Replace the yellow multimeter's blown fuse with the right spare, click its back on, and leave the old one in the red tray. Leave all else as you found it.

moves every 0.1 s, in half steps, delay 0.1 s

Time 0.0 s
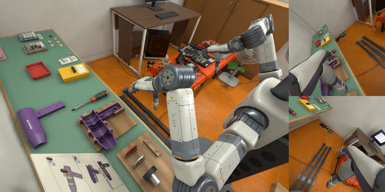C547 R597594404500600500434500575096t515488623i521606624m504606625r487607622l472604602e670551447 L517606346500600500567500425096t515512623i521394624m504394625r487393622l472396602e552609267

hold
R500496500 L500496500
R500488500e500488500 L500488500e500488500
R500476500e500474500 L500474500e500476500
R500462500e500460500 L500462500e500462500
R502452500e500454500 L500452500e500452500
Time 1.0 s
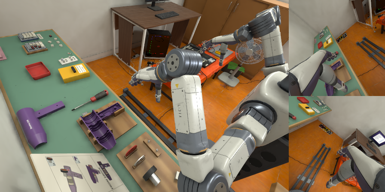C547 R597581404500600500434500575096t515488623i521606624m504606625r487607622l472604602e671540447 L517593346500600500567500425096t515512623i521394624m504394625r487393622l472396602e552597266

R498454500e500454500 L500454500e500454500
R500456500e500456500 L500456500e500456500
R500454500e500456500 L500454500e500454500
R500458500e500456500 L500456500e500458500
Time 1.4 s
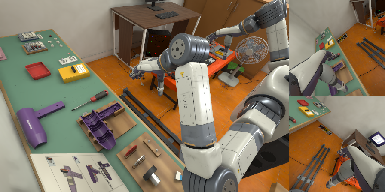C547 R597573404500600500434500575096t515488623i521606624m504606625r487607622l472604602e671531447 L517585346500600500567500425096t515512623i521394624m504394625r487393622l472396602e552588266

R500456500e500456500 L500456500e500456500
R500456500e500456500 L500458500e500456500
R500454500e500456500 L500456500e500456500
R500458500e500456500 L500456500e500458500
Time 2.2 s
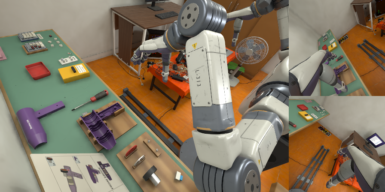C547 R597556404500600500434500575096t515488623i521606624m504606625r487607622l472604602e671514447 L517568346500600500567500425096t515512623i521394624m504394625r487393622l472396602e552571266

R500470500e498460502 L500470500e500470500
L500484500e500484500
Le500496500
R500500500
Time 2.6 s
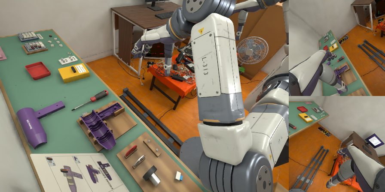C547 R598550404500600500434500575096t515488623i521606624m504606625r487607622l472604602e670506447 L517562346500600500567500425096t515512623i521394624m504394625r487393622l472396602e552565266

hold
hold
hold
L500498500
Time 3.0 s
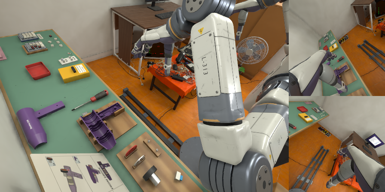C547 R598550404500600500434500575096t515488623i521606624m504606625r487607622l472604602e671507447 L518562346500600500567500425096t515512623i521394624m504394625r487393622l472396602e552565266

B503500504
B508500511
B514500519
B520500525
B525500532
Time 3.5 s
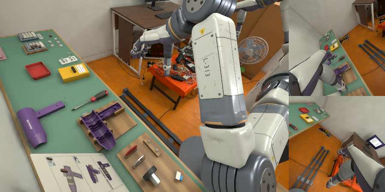C547 R595550404500600500432500573096t515488623i521606624m504606625r487607622l472604602e666507449 L516561344500600500569500427096t515512623i521394624m504394625r487393622l472396602e553565265

B531499539
B536498546
B541497552
B546495557
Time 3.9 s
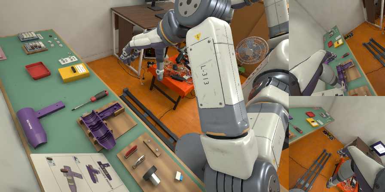C547 R580550405500600500424500565096t515488623i521606624m504606625r487607622l472604602e647507457 L509561336500600500576501435096t515512623i521394624m504394625r487393622l472396602e554565262

B551492562
B556489567
B559485572
B563481577
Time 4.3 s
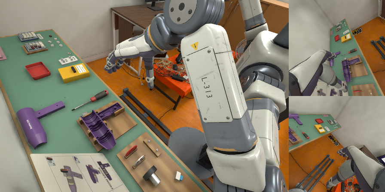C547 R559550405500600500414500551096t515488623i521606624m504606625r487607622l472604602e615507468 L500562325500600501586500449096t515512623i521394624m504394625r487393622l472396602e557565260

B566477581
B567472583
B566467585
B565463587
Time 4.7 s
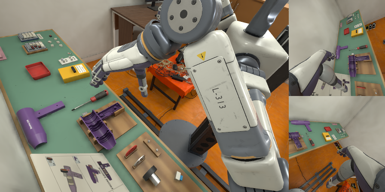C547 R534550404500600500405500530096t515488623i521606624m504606625r487607622l472604602e575507479 L495562314500600501595500470096t515512623i521394624m504394625r487393622l472396602e566565263

B563459588
B560455589
B557451590
B553449590
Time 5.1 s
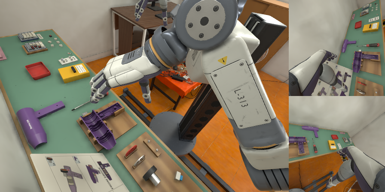C547 R513550403500600500400500505096t515488623i521606624m504606625r487607622l472604602e534507485 L498562305500600500600500495096t515512623i521394624m504394625r487393622l472396602e579565274

B548448588
B542447587
B536448584
B530450582
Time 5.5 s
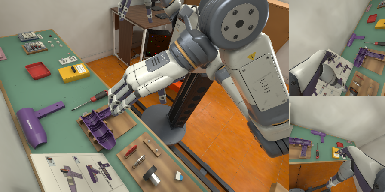C547 R498550401500600500402500480096t515488623i521606624m504606625r487607622l472604602e498507486 L508562303500600500598500520096t515512623i521394624m504394625r487393622l472396602e595565293

B525452579
B521454576
B517458571
B513462567
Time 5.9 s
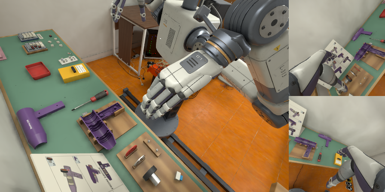C547 R493550399500600500409500458096t515488623i521606624m504606625r487607622l472604602e473507481 L525561305499600500591500542096t515512623i521394624m504394625r487393622l472396602e612565315

B509466562
B506470556
B505474549
B503479543
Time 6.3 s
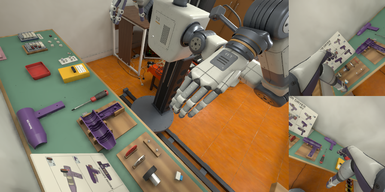C547 R494550397500600500418500443096t515488623i521606624m504606625r487607622l472604602e459507474 L542562310500600500582500558096t515512623i521394624m504394625r487393622l472396602e625565336

B501483537
B501486531
B501489523
B500493516
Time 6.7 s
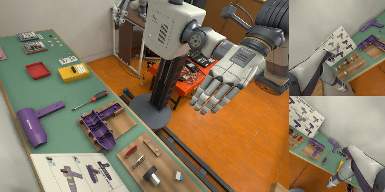C547 R496550395500600500425500434096t515488623i521606624m504606625r487607622l472604602e454507468 L554561315500600500575500566096t515512623i521394624m504394625r487393622l472396602e634565349

B500496509
hold
hold
hold
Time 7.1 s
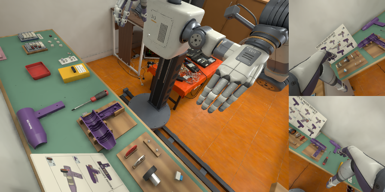C547 R497550395500600500427500432096t515488623i521606624m504606625r487607622l472604602e452507467 L557561316500600500573500569096t515512623i521394624m504394625r487393622l472396602e636565353

hold
hold
R502502500500500498500
R506504499499500492500
R514510500500500484500
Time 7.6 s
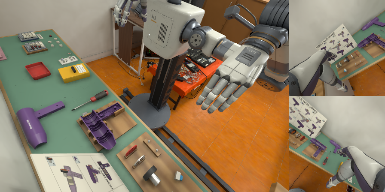C547 R497550395501600500427500432096t515488623i521606624m504606625r487607622l472604602e452507467 L557562316500600500573500569096t515512623i521394624m504394625r487393622l472396602e636565353

R522514501500502474500e486512502
R533518501501504464500e482514505
R541516502499506454500e475522506
R551514503500508441500e466530505
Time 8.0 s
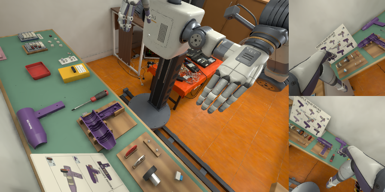C547 R503553395519598500427514433096t515488623i521606624m504606625r487607622l472604602e450509467 L557562316500600500573500569096t515512623i521394624m504394625r487393622l472396602e636565353

R557508506502512431500e462538505
R564498507507516422500e459542508
R568486508510520414500e457548510
R568468508514526403500e453554513
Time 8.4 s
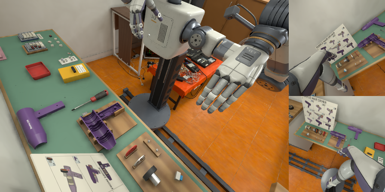C547 R516553396561579498436548440096t515488623i521606624m504606625r487607622l472604602e443516468 L557562316500600500573500569096t515512623i521394624m504394625r487393622l472396602e636565353

R560448509519532394500e452562517
R547428505528536387500e451566521
R526410498535540382500e453572523
R500396488545542376500e453576527
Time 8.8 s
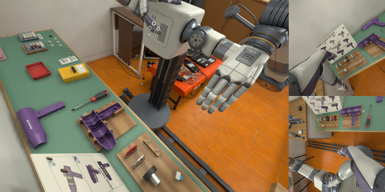C547 R529540397597523488474588460096t515488623i521606624m504606625r487607622l472604602e434526471 L557562316500600500573500569096t515512623i521394624m504394625r487393622l472396602e636565353

R469388478552544371500e456582531
R433390469559544366500e459584536
R395400459567544361500e462588542
R362424451574542358500
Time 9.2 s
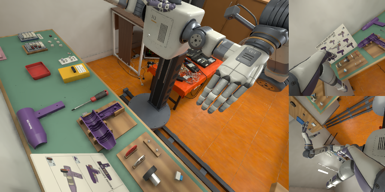C547 R521517391577454455547588491096t515488623i521606624m504606625r487607622l472604602e426541476 L557562316500600500573500569096t515512623i521394624m504394625r487393622l472396602e636565353

R330452446580540353500
R310492447580536353500
R295536451581536351500
R292580462581534351500
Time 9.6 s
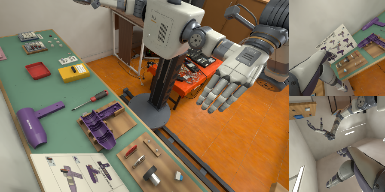C547 R486509379506449414599512500096t515488623i521606624m504606625r487607622l472604602e420557485 L557562316500600500573500569096t515512623i521394624m504394625r487393622l472396602e636565353

R301618476580536353500
R331632488568538369500
R362630496557544391500
R385626505551546408500
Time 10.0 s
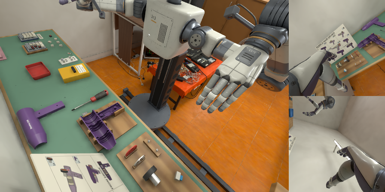C547 R449533374464513408569437464096t515488623i521606624m504606625r487607622l472604602e419569497 L557561316500600500573500569096t515512623i521394624m504394625r487393622l472396602e636565353

R399626517548548416500e503518518
R412628531545550421500e501512522
R426624545540552427500
R437620554539552434500
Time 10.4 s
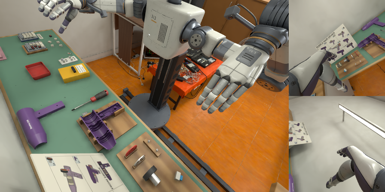C547 R430559379460562432513430429096t515488623i521606624m504606625r487607622l472604602e419574502 L557562316500600500573500569096t515512623i521394624m504394625r487393622l472396602e636565353

R448612560536550440500
R459606565534548444500
R470598569533548451500
R476586570530546457500
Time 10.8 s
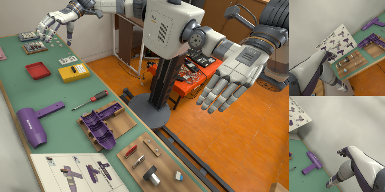C547 R421582392473588462463454419096t515488623i521606624m504606625r487607622l472604602e420577505 L557562316500600500573500569096t515512623i521394624m504394625r487393622l472396602e636565353

R483572567527542466500
R489564564526538470500
R494552559523534474500
R498544553521530479500
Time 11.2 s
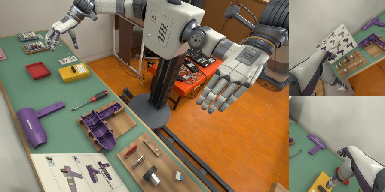C547 R418596405487598484434480428096t515488623i521606624m504606625r487607622l472604602e420579508 L557562316500600500573500569096t515512623i521394624m504394625r487393622l472396602e636565353

R498534545518526483500
R499526536514520488500
R500520526511514490500
R500512516507508495500
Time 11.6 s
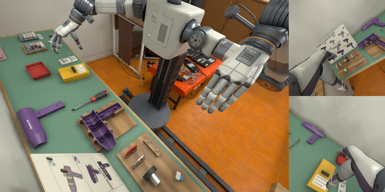C547 R418602414496600496421494438096t515488623i521606624m504606625r487607622l472604602e420579510 L557562316500600500573500569096t515512623i521394624m504394625r487393622l472396602e636565353

hold
hold
hold
hold
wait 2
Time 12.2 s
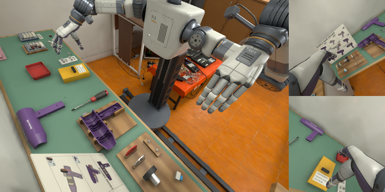C547 R418603416498600499420497440096t515488623i521606624m504606625r487607622l472604602e420579510 L557562316500600500573500569096t515512623i521394624m504394625r487393622l472396602e636565353

Ri501500500r500487501l500497502
Ri502500500m501500500r500460494l502476507
Ri502500500m502500500r502439468l506444494
Rm502500500r503449451l507439465
Rr502476453l504462454
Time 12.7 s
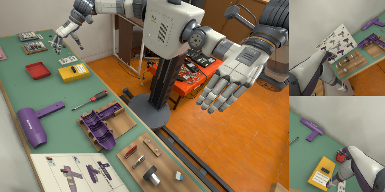C547 R418603416498600498420497440096t515488623i523606624m505606625r488552604l476561605e420579510 L557562316500600500573500569096t515512623i521394624m504394625r487393622l472396602e636565353

Rr501495474l501490464
Rl500500488
Rl501500498
Rr500500499l501500498 Lt500502500i500497499m500499500
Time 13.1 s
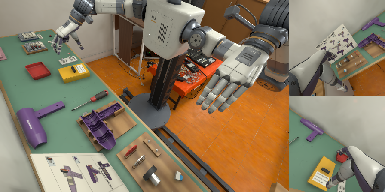C547 R418603416498600498420497440096t515488623i523606624m506606625r490540567l478538562e420579510 L557562316500600500573500569096t515512623i521394624m504394625r487393622l472396602e636565353

Rl500501497 Lt500509496i500490495m500494497r500497499l500499499
Lt500516491i500483489m500487492r500492495l499494496
Rl500501499 Lt503520487i500480485m500480486r500482488l498487490
Lt500516488m500486489r500480486l498484486
Lt501509492i500491492m500491493r500486489l498485485
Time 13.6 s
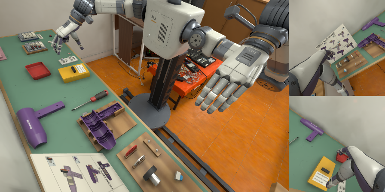C547 R418603416498600498420497440096t515488623i523606624m506606625r490540566l478539560e420579510 L557562316500600500573500569096t516527615i521379615m504381618r487385616l471390599e636565353

Lt498504496m500494495r500493494
Lr500497497l499494493
Rt500502501i501497501m500498500 Lt499498501i500503503m500502502r500503502l501501501
R500502502t500512501i501485501m500488500 L496508511507500503500t500491507i500512509m500511509r500511509l502505506
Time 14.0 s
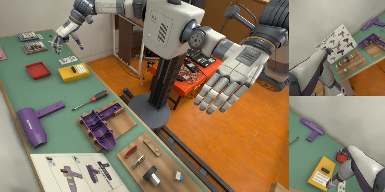C547 R418603416498600498420497440096t515488623i523606624m506606625r490540566l478539560e420579510 L557562316500600500573500569096t515536607i521370608m504370609r487370605l470377586e636565353

R498504502t500511501 L492518527517498506500t500489509i500504503m500502501r500506505l501503503
R498506502t500513501i500489500m500488500 L485530547528498510500t500499500i500502502m500501501l501502502
R498506500t500512500i500490500m500488500 L480536559536498513500t500499500i500504503m500505503r500504503l500503503
R496506501t500512500i500488500m500488500 L477536566540498514500m500505504
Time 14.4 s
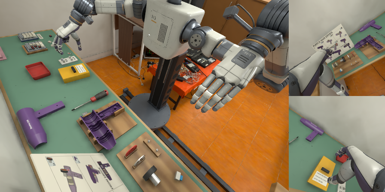C547 R418604416498600498420497440078t515500624i524591625m506594625r490540566l478539560e420580510 L556564321496600509572496569096t515528614i521377613m504375613r487377611l471382591e636568353

R496506501500502500500t500511500i500489500m500488500 L478532568542498514500t500498502m500505504r500504503
R496508503t500511500i500488500m500488500 L477528566541498516500t500498502m500502502
R496510503t500510500i500495500m500488500 L475524564541498516500
R496510503t500509500i500494500m500495500 L473520565543498516500t500498501
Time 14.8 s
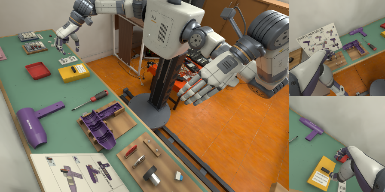C547 R417605416498600498420497441049t515514625i524577626m506579625r490540566l478539560e421580510 L551571335486593535572485567096t515528614i521382617m504381618r487381614l471385594e636576353

R496510503t500503500m500496500 L473516565542498514500t500495503i500504502m500502501
R494512503i500498500m500499500 L473512563542498514500t501480508i500512505m500507502
R494512503t501510498i499494499m500493499r500501499l501500499 L472508559540498514500t500499501i500499500m500500499
R494512503t500502500i500499500m500499500r500501500l501500500 L472506557540498514500m500498499e497538510
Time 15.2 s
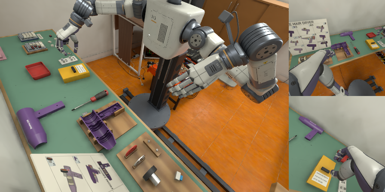C547 R417607417498600498420497441036t515521625i524571626m506572625r490540566l478539560e421581512 L545573348477578558573475563096t515520618i521387619m504384619r487381614l471385594e634585354

R494514503i500501500 L470504555541496516500i500493497e496540513
R494514503r500500501 L469500553543496516500
R496516503 L469496551543498516500
R496516503 L466494547542498514500
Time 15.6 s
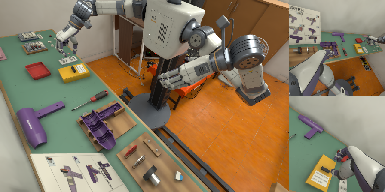C547 R415610417498600499419497441032t515524625i524571626m506570625r490541566l479539560e421582513 L539573360468556576575466557096t515524617i521382617m504382618r487381614l471385594e634592356

R496516503 L466494545540498514500
R494514503 L466494541540496514500
R496516501 L465492539541496516500
R496516501 L462490534543496516500
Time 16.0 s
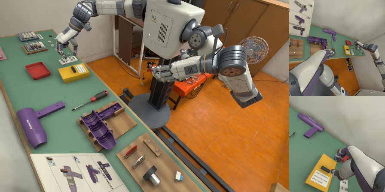C547 R415612418498600499420497441033t515523625i524571626m506571625r490540566l479539560e422583514 L533571368464534587578460548096t515524616i521382617m504382618r487381614l471385594e632599358

R498516500 L462490532541498516500
R496514503 L462490528540498514500
R498512502 L463490526540498514500
R498512502498502500500 L462490520542496514500
